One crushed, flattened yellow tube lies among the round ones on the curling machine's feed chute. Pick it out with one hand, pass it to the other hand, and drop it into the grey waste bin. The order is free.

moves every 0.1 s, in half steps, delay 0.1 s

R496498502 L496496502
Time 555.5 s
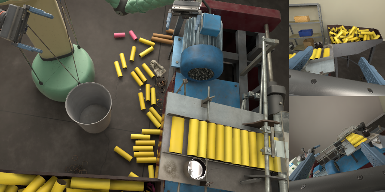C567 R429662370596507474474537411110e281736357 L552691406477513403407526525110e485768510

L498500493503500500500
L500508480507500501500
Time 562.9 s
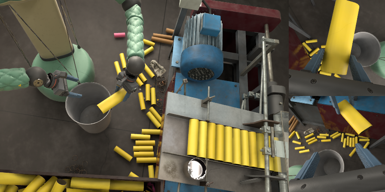C567 R438768366564576512532488406086e299664325 L486783367468588465440510579059e497759510

R510594493488484521500e657422501 L440566548497518494500
R510586493488484519500e637452510 L444560544496516496500
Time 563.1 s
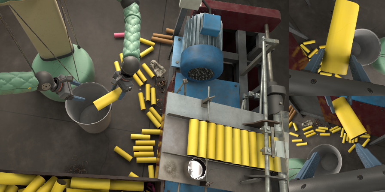C567 R440778365557581512538487409086e314657325 L480790372468588466445512583059e495760515

R508574494489486517500e623472516 L451554539497514497500
R504550496493492513500e591482515 L465538528499510499500
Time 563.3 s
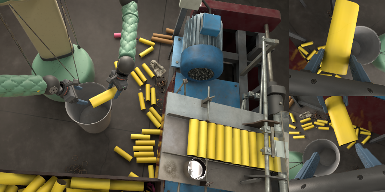C567 R441786364551585512544486411086e324654326 L475796376467588467450513586059e493761520

R501534499495494509500 L474526519500508497500
R500512500 L485510510
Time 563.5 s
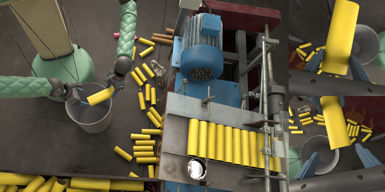C567 R442791363548587512547486413086e330654327 L472799378466589468453514587059e492761522

hold
hold
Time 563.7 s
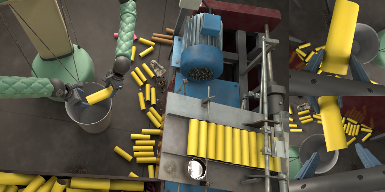C567 R442791363548587511547486413086e331654327 L471800378467589468453514587059e492761522

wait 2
R497498503 L499496501
R496498504 L500496500
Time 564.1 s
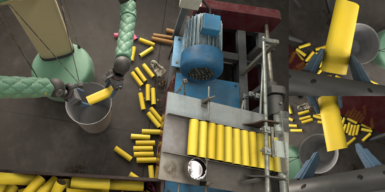C567 R442791364548587511547486413086e331654327 L471800378467589468453514587059e492761522

R494498506
R494496506
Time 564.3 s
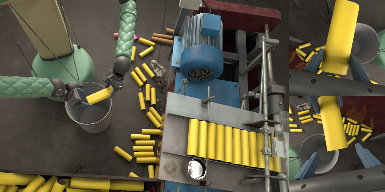C567 R442791364548587511547486413086e331654327 L472800378467589468453514587059e492761522

hold
hold
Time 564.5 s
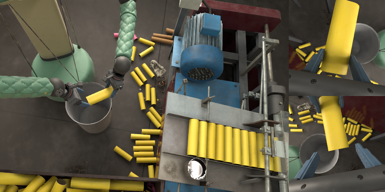C567 R441791364548587511547486413086e331654327 L472800378467589468453514587059e492761522

hold
R504506504
R516518507500500500492
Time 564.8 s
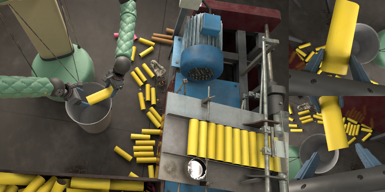C567 R442792364548587511547486413086e331655327 L472800378467589468453514587059e492761522

R530534512
R540544516501500499500
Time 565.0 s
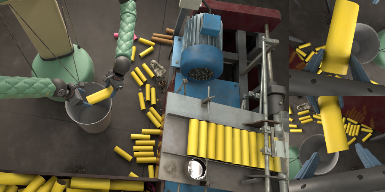C567 R445795365548587511547486413078e335657328 L472800378467589468453514587059e492761522

R539542515
R529532511e544528515
